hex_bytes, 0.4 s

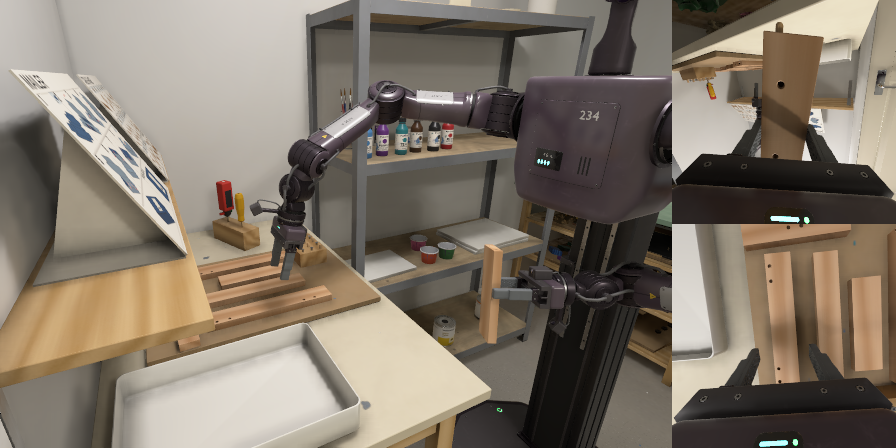R -144 444 850, -24 97 -11, -43 0 90, 70. L 330 419 707, -100 1 6, -6 -20 -98, 59. Base. Camera 574, 0 36 93, 100 1 0

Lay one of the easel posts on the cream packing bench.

8008008008008008005D57BD78678B81380B5D08D0800800800
